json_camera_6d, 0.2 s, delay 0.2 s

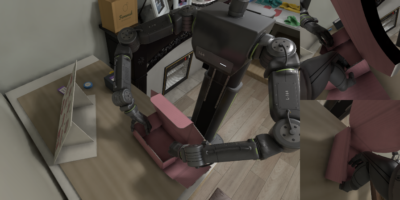R -50 149 888, -14 89 43, 99 8 14, 56, tips 13 5 105, 18 73 105, 3 74 105, -11 74 102, -23 75 92. L 134 244 836, 18 59 79, 69 49 -53, 0, tips 14 -29 90, 17 -41 89, 5 -37 52, -9 -36 47, -18 -35 43. Base. Camera 824, 2 -68 -73
{"right": {"position": [-0.050, 0.149, 0.888], "rotation": [-0.093, -0.448, 0.889, 0.986, 0.081, 0.144], "gripper": 0.056, "thumb": [0.013, 0.005, 0.105], "index": [0.018, 0.073, 0.105], "middle": [0.003, 0.074, 0.105], "ring": [-0.011, 0.074, 0.102], "little": [-0.023, 0.075, 0.092]}, "left": {"position": [0.134, 0.244, 0.836], "rotation": [0.699, -0.639, 0.320, 0.692, 0.492, -0.529], "gripper": 0.000, "thumb": [0.014, -0.029, 0.090], "index": [0.017, -0.041, 0.089], "middle": [0.005, -0.037, 0.052], "ring": [-0.009, -0.036, 0.047], "little": [-0.018, -0.035, 0.043]}, "base": [0.000, 0.000, 0.000]}

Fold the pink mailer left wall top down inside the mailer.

{"right": {"position": [-0.051, 0.151, 0.890], "rotation": [-0.138, -0.468, 0.873, 0.973, 0.102, 0.209], "gripper": 0.055, "thumb": [0.013, 0.006, 0.105], "index": [0.018, 0.074, 0.106], "middle": [0.003, 0.073, 0.105], "ring": [-0.011, 0.074, 0.102], "little": [-0.023, 0.076, 0.092]}, "left": {"position": [0.137, 0.250, 0.843], "rotation": [0.699, -0.642, 0.316, 0.691, 0.491, -0.530], "gripper": 0.001, "thumb": [0.017, -0.047, 0.080], "index": [0.019, -0.027, 0.080], "middle": [0.005, -0.038, 0.052], "ring": [-0.009, -0.035, 0.047], "little": [-0.018, -0.035, 0.043]}, "base": [0.000, 0.000, 0.000]}
